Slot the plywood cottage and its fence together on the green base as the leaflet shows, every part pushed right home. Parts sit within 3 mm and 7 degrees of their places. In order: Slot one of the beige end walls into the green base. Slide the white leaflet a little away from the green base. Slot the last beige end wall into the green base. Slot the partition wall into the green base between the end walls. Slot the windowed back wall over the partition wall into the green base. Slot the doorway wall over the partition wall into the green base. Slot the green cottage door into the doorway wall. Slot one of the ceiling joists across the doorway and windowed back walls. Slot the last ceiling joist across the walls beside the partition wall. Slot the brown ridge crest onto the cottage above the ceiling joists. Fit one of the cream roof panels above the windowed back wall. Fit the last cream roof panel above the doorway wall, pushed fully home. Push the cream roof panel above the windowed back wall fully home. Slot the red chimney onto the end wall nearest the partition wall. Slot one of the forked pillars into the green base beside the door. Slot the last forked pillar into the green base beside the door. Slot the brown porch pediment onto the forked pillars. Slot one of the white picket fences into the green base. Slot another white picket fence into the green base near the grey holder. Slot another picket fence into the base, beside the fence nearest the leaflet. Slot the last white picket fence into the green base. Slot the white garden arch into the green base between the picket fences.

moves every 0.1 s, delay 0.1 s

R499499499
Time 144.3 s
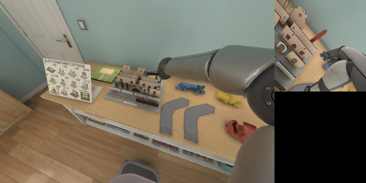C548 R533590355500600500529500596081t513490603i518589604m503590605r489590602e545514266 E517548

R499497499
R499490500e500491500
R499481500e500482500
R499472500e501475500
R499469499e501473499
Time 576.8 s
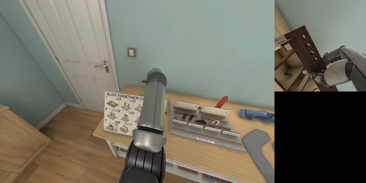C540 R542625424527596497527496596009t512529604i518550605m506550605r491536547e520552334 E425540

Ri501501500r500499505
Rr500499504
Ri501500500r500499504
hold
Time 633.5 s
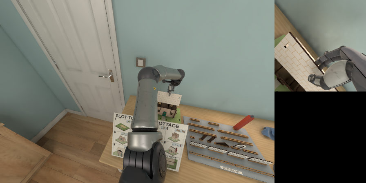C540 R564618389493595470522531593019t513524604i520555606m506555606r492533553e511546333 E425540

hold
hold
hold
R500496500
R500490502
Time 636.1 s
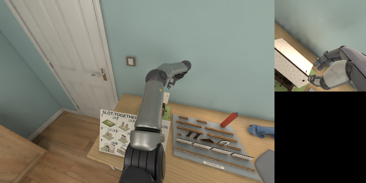C540 R562605394469590471524537590019t513523605i520554606m506555606r492534555e516549334 E425540

B435500501
B436500500
B440500500
B446500501
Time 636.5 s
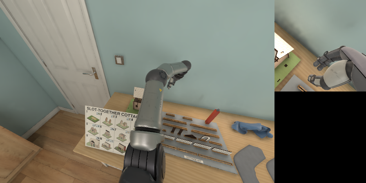C540 R561605394469590471523537590019t513523605i520554606m506555606r492534555e515549334 E425540

B454500501
B463500501
B474500500
B486500500
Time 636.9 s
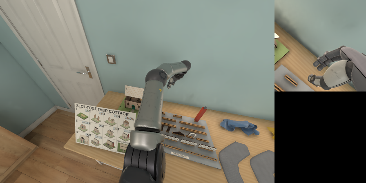C540 R561605394469590471523537590019t513523605i520554606m506555606r492534555e516549334 E425540

hold
hold
hold
hold
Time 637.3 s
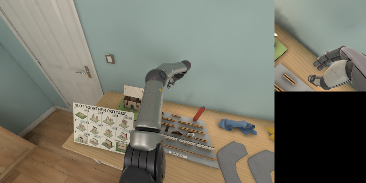C540 R561605394469590471524537590019t513523605i520554606m506555606r492534555e519549333 E425540

hold
hold
hold
hold
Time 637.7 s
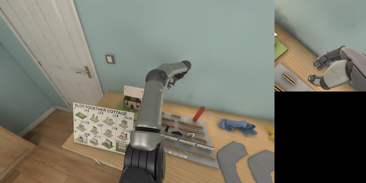C540 R561605394469590471523537590019t513523605i520554606m506555606r492534555e519549333 E425540

R495498500500502505500
R492498500500505510500
R489498501501507515500
R486499502502509518500
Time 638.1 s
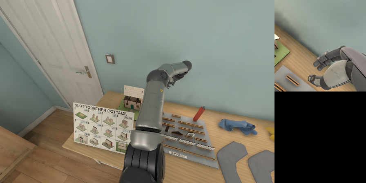C540 R560605394462588472524539589019t513523605i520554606m506555606r492534555e520549333 E425540

R484500502502510520500
R482502501502510521500
R482503501503510521500
R481504501504510521500
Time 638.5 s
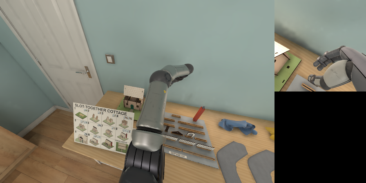C540 R554605395439577480524543587019t513523605i520554606m506555606r492534555e523550332 E425540

R480505501505510521500
R478506501505510521500
R477508501506510520500
R476510501506510520500
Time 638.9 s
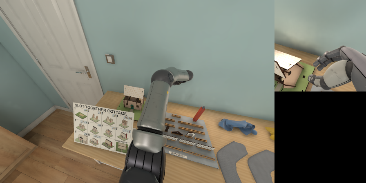C540 R547606397420560492524544587019t513523605i520554606m506555606r492534555e525549331 E425540

R475512501507510520500
R474513501508510520500
R473515500508510519500
R470518500508510519500
